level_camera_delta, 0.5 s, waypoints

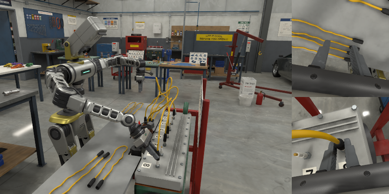R 58 522 831, 64 75 -16, -25 0 -97, 17. L -36 416 1589, 0 100 -1, -16 -1 -99, 40. Base. Camera 610, 0 28 96, 100 -2 0

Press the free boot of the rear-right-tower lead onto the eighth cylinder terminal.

R499532499500500501483 L501500500500500500500 B500500500
